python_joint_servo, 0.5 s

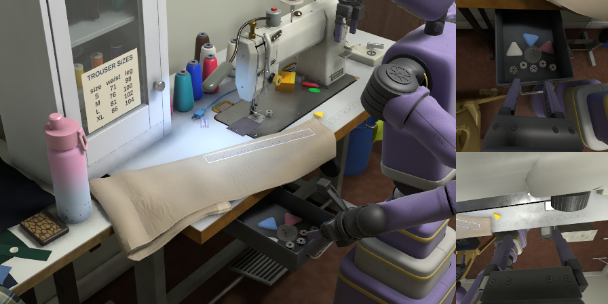R joints 98 57 -76 91 -89 105 -146, 396 -253 305, 0 0 -100, 0 -100 0, 68. L joints -66 0 36 127 93 -39 -79, 107 264 92, 71 -15 -68, -19 -98 1, 39. Torso joints 287. Camera -397 1188 1020, 53 -63 -57, -76 -65 2
right.servo_j([1.712, 0.996, -1.327, 1.584, -1.559, 1.828, -2.549])
right.gripper.move(0.068)
left.servo_j([-1.160, 0.005, 0.628, 2.210, 1.630, -0.673, -1.381])
left.gripper.move(0.039)
torso.move(0.287)

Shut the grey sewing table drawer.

right.servo_j([1.715, 0.995, -1.326, 1.582, -1.558, 1.830, -2.550])
left.servo_j([-0.927, -0.135, 0.763, 1.700, 2.018, -1.095, -2.079])
left.gripper.move(0.033)
torso.move(0.286)
